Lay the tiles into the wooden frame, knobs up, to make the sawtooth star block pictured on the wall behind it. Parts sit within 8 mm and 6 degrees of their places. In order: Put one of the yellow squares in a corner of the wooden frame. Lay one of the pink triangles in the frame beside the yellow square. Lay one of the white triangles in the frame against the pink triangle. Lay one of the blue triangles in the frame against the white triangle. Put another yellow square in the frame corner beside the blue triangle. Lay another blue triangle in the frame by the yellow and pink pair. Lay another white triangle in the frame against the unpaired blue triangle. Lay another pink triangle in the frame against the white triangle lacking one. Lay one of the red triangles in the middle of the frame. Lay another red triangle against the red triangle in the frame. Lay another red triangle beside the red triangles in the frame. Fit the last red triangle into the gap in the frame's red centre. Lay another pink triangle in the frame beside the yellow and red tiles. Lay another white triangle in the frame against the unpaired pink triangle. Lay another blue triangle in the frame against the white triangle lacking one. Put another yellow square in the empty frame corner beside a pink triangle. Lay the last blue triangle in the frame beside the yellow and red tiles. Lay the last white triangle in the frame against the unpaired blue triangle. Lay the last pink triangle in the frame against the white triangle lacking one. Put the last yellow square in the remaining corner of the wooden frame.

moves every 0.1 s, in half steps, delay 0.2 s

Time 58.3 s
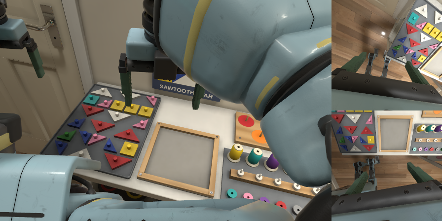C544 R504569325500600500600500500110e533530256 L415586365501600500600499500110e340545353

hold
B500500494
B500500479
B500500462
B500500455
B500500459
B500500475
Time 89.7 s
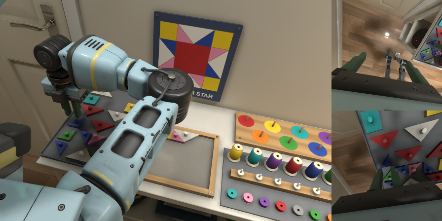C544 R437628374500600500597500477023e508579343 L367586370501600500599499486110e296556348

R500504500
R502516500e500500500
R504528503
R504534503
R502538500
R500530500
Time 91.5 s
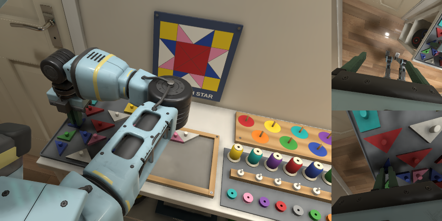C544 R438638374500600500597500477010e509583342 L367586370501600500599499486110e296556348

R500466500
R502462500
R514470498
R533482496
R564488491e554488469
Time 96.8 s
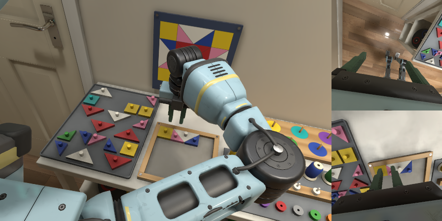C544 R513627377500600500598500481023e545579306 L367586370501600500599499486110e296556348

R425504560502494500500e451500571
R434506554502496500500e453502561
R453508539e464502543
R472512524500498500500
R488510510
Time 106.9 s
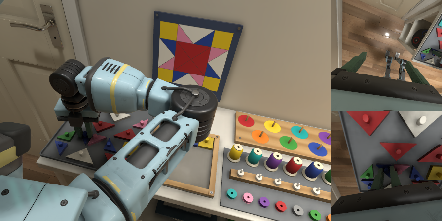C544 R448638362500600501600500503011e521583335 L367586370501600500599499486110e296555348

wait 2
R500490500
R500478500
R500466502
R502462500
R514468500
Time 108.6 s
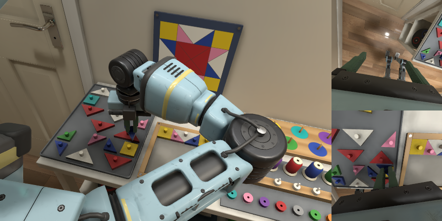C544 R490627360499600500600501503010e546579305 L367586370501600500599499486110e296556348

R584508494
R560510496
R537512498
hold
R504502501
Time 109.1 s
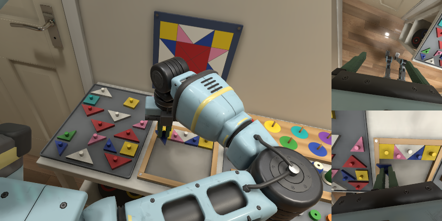C544 R509630358499600500600501503010e551580293 L367586370501600500599499486110e296556348

Re500492500
R500500500
hold
R500502500
R502512500
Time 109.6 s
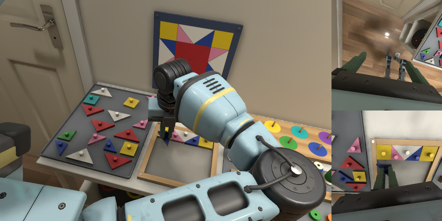C544 R510630358500600500600500503010e551579293 L367586370501600500599499486110e296555348

R502522498
R502528498
R500528500
R499522506
R497514508
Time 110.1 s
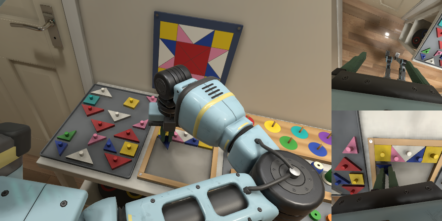C544 R510635358500600500600500503010e551581292 L367586370501600500599499486110e296555348

R497508506
R500504502
R500502500
hold
hold
R500502500500500500513
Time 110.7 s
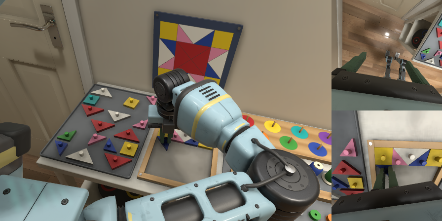C544 R510637360500600500600500503010e551582293 L367586370501600500599499486110e296555348

hold
hold
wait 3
R500484500
R498468502
R490468510500498500500
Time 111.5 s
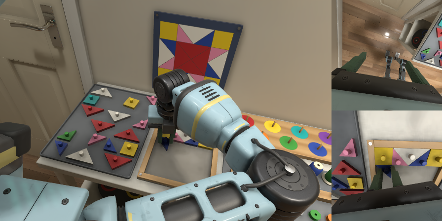C544 R510637360500600500600500503023e551582293 L367586370501600500599499486110e296555348

R478478523500494500500
R454484545500490500500
R435484562500486500500e464490583
R427486571500484500500e454488590
R427488571500484500500e446492588
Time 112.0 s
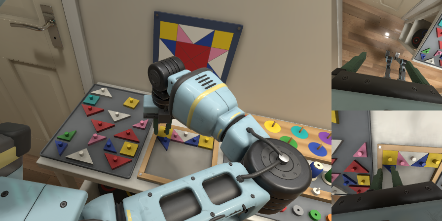C544 R502631366500600500600500509023e546580305 L367586370501600500599499486110e296556348

R425490570502484500500e441496583
R425494570502484500500e438496577
R427496571500486500500
R427496569500486500500
R427496569502484500500
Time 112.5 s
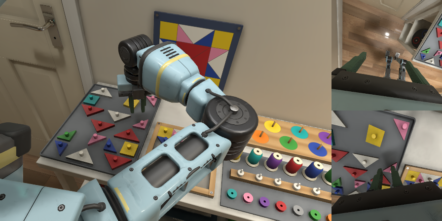C544 R482627386500600500597500524023e529578328 L367586370501600500599499486110e296555348

R429498569502484500500
R429502569502484500500
R427504571502484500500
R432506565502486498500e403494544
R442508555502488498500
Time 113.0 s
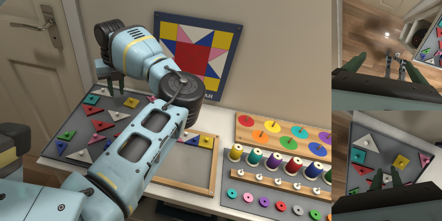C544 R462627404499600500593501538023e506579344 L367586370501600500599499486110e296555348

R461510540502490500500
R478510525
R490506512500498500500
hold
hold
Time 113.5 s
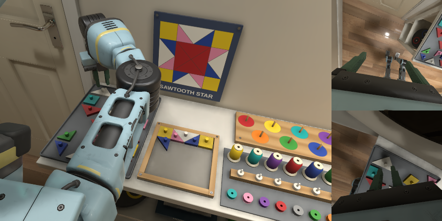C544 R450629416500600500589500545023e490579349 L367586370501600500599499486110e296556348

hold
R500512500
R498524500
R498532500
R500532500
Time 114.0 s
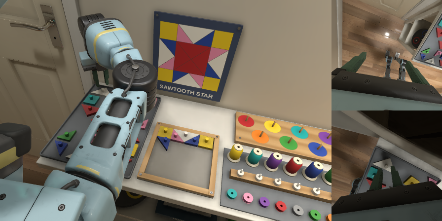C544 R450631416500600500589500545023e490580349 L367586370501600500599499486110e296556348

R500524500
R500514498
R500506500
hold
R500500500
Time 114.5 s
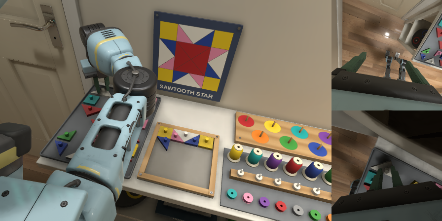C544 R450637416500600500589500545023e490583349 L367586370501600500599499486110e296556348

R500500500500500500477
hold
hold
hold
hold
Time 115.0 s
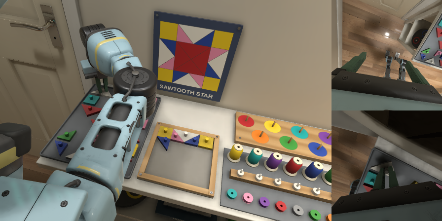C544 R450637416500600500589500545010e490583349 L367586370501600500599499486110e296556348

hold
R500490500
R500478500
R500466500
R502462498
R510470490500508500500
R520480475500518500500e545484487
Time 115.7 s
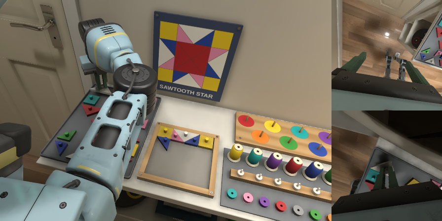C544 R450631416500600500589500545010e490580349 L367586370501600500599499486110e296556348

R541488450500534500500e579488475
R558490431500548500500e602494461
R568492420498556502500e606498451
R569494418498556502500e596500447
R569496418498556502500e591500441
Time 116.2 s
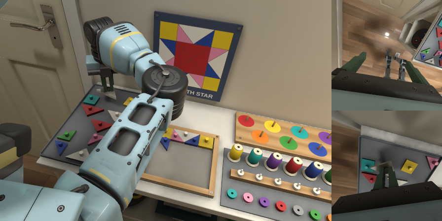C544 R462627402500600501599500512010e511578341 L367586370501600500599499486110e296556348

R568498420498556500500
R569498418498558500500
R567498418498558500500
R568500420498556502500
R568502420498556502500
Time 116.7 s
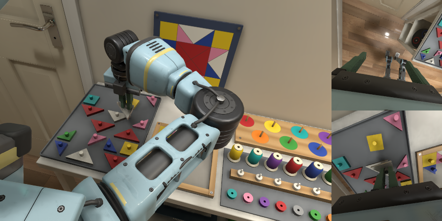C544 R481627380500600501592500460010e534578323 L367586370501600500599499486110e296556348

R568504420498556500500e555498414
R566506420498556500500e550498409
R561506427498552500500e544500408
R555508436498544500500
R540508456500530500500
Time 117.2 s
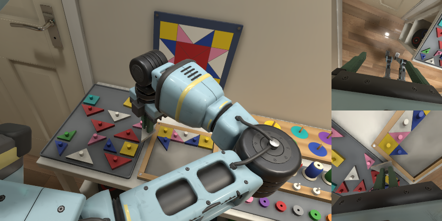C544 R499628358499600501560501420010e549579299 L367586370501600500599499486110e296556348

R523510471500520500500
R510506488
hold
hold
hold
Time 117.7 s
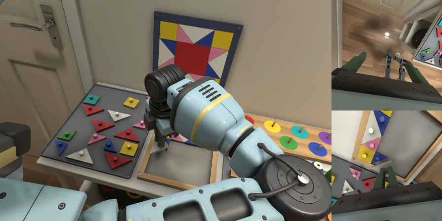C544 R505630352499600501546501411010e552579289 L367586370501600500599499486110e296555348

R500510500
R500524502
R500530502
R498530502
R499522504
R499512508
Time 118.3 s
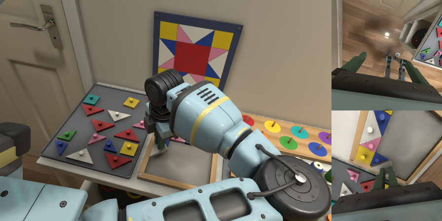C544 R505635352499600501546501411010e552581290 L367586370501600500599499486110e296555348

R499506506
R500504502
hold
R500502500
hold
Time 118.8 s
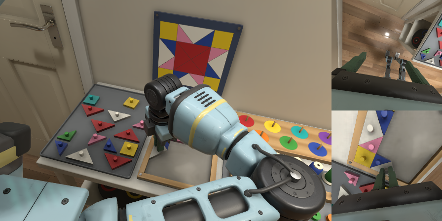C544 R505637353500600501546501411011e552582291 L367586370501600500599499486110e296555348

hold
R500502500500500500513
hold
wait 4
R500484500
R498468502
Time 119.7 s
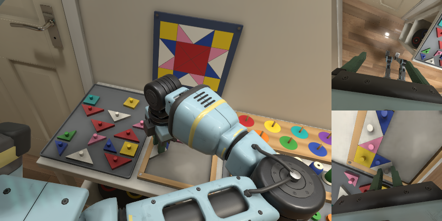C544 R505638353500600501546501411024e552582291 L367586370501600500599499486110e296555348

R492464513500494500500
R483468530500486500500
R466470557500472500500e477486565
R454474577500460500500e463486589
R450484581500456500500e456492590
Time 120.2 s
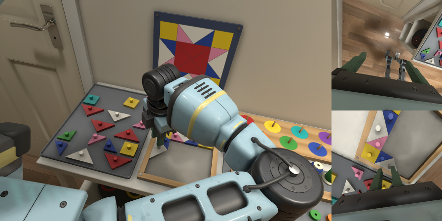C544 R502630358500600501553501415024e549579299 L367586370501600500599499486110e296555348

R455494572500462500500e459498574
R469506552502472500500e469500550
R482514531502484500500
R492512513500492500500
R497504504
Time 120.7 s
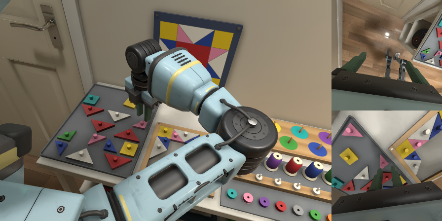C544 R491628375500600500577501437024e540578316 L367586370501600500599499486110e296556348

hold
hold
R500514498
R498528498
R498536498
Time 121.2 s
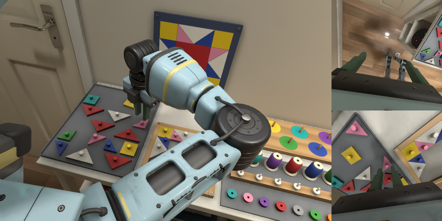C544 R490629377500600500579500438024e539579316 L367586370501600500599499486110e296556348

R500536498
R500528498
R500518498
R500508500
hold
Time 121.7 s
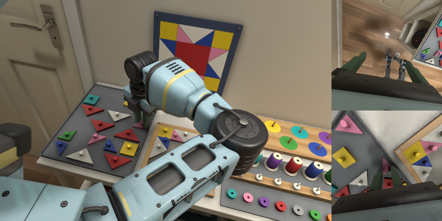C544 R490637376500600500579500438024e539583316 L367586370501600500599499486110e296556348

hold
R500500500500500500477
hold
hold
hold
hold
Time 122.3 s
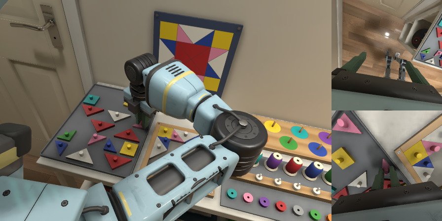C544 R490638376500600500579500438011e539583316 L367586370501600500599499486110e296556348

hold
R500488500
R500476500
R500466502
R500462498
R506468489
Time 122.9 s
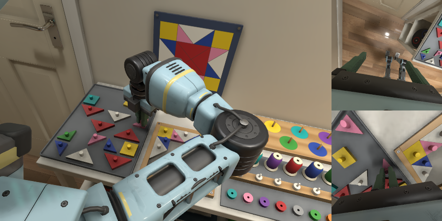C544 R490634376500600500579501438011e540581316 L367586370501600500599499486110e296556348

R515478472
R527486448e531486450
R539488426
R543494414
R543500412
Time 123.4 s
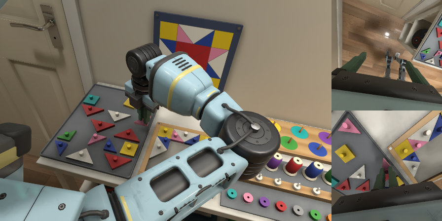C544 R495628368500600501579500438011e546578306 L367586370501600500599499486110e296555348

R540504420500502500500
R534508431
R525512451
R515514472
R508508487
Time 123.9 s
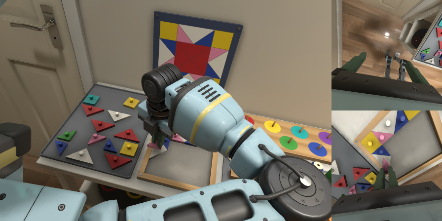C544 R505629347500600501578501438011e553579284 L367586370501600500599499486110e296556348

hold
R500500500
hold
R500502500
R500512498
R500522498
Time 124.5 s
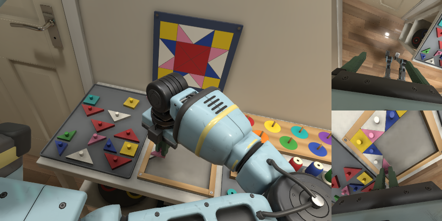C544 R507630344500600501578501438011e554580282 L367586370501600500599499486110e296555348

R500528500
R500528500
R498522502
R495514505
hold
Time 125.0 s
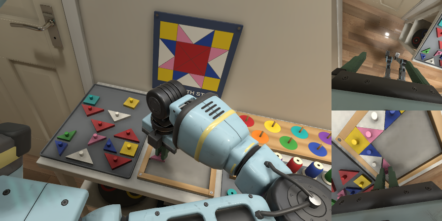C544 R507637344500600501578501438011e554581282 L367586370501600500599499486110e296555348

R500504502
hold
hold
hold
R500502500500500500512
hold
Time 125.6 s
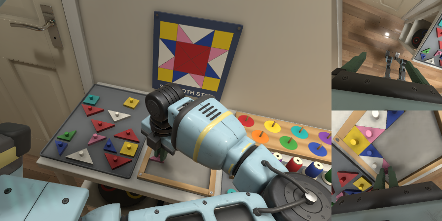C544 R506638345500600501578501438011e553582283 L367586370501600500599499486110e296555348

hold
hold
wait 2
R500482500
R498466502
R488466508
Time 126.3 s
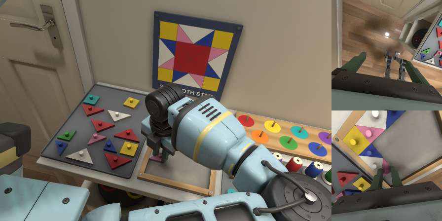C544 R506637345500600501578501438023e553581283 L367586370501600500599499486110e296555348

R473476516
R448480530e486490560
R426480542e475488585
R415482548e463490599
R412486550e455492600
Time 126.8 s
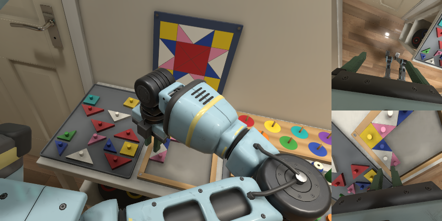C544 R496630351500600501578501438023e550579295 L367586370501600500599500486110e296556348

R415490548e452494591
R417494549e444496588
R417496549500498502500e439496583
R417498547
R422502543
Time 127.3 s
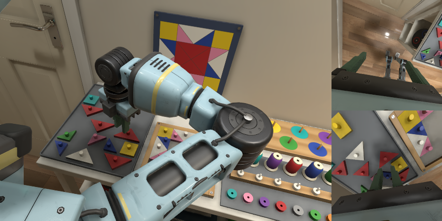C544 R472627364500600500579500438023e536577320 L367586370501600500599499486110e296556348

R432508539
R453512528
R473512516
R486506508
R496502501
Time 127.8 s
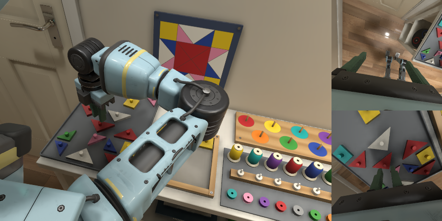C544 R457629373500600500579500438023e523579333 L367586370501600500599499486110e296556348

hold
hold
R502514500
R502528502
R502536500
R502534500e500510500
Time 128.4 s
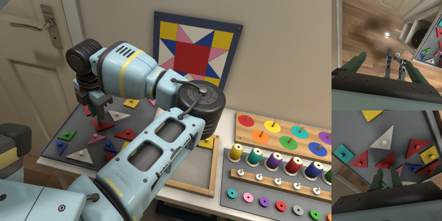C544 R456631373499600500579501438023e523581333 L367586370501600500599499486110e296556348

R500526500
R500516500
R500508500
hold
R500500500
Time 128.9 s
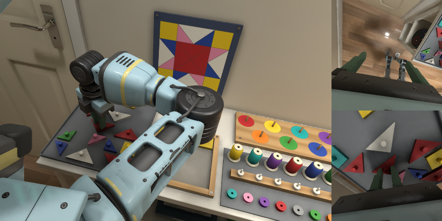C544 R456638373500600500579501438023e523583333 L367586370501600500599499486110e296556348

R500500500500500500477
hold
hold
hold
hold
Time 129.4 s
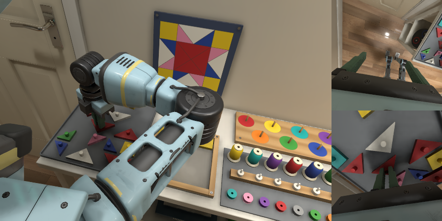C544 R456638373499600500579501438011e523583333 L367586370501600500599499486110e296556348

hold
R500490500
R500478500
R500466500
R502462500
R513468496
R530482491
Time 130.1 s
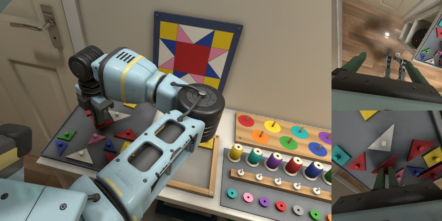C544 R457631373500600501579501438011e523580333 L367586370501600500599499486110e296556348

R560488484
R585488476e561490439
R596492472
R596494472
R596498472
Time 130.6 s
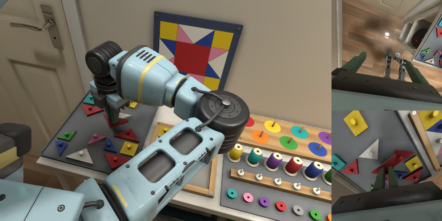C544 R474628368499600501579501438011e536578321 L367586370501600500599499486110e296555348

R596498472500500498500
R598500472
R598502472
R598504472
R596504472e524496429
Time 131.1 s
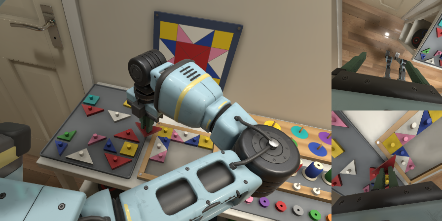C544 R500627361499600501579501438011e548579300 L367586370501600500599499486110e296555348

R588506474e519492436
R575508476e513500445
R556510483
R534510490
R515506496
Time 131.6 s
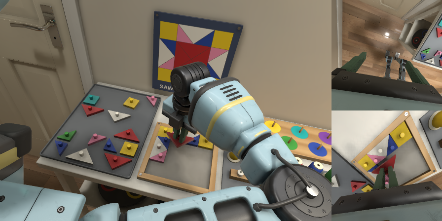C544 R522630354499600501579501438011e553579283 L367586370501600500599499486110e296556348

hold
hold
R500510500
R500522500
R500530500
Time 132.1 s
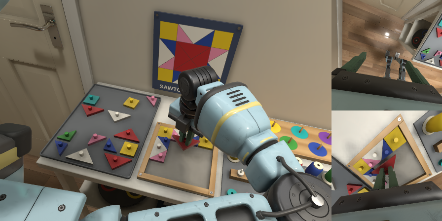C544 R524631354499600501579501438011e554580282 L367586370501600500599499486110e296556348

R500530500
R497520504
R496512510
R497506508
R500506502
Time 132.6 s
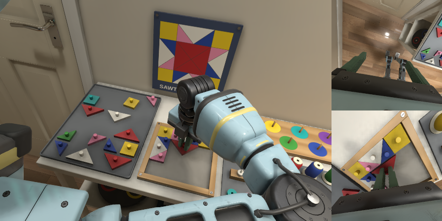C544 R523637355499600500579501438011e553581283 L367586370501600500599499486110e296556348

hold
hold
hold
R500500500
hold
hold
hold
R500500500500500500512
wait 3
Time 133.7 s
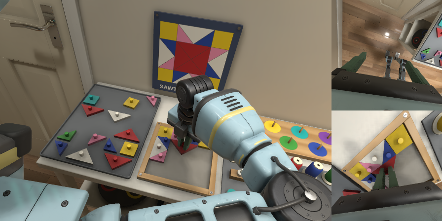C544 R523638355499600501579501438020e553581283 L367586370501600500599499486110e296556348

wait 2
R500484500
R498470502
R486470508
R469480513
R438482528
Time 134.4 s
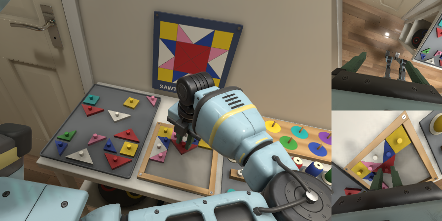C544 R523634355499600501579501438023e553580284 L367586370501600500599499486110e296556348

R414482540
R401486544e471492584
R401490546e465488587
R401490546e459496586
R401492544e453498583
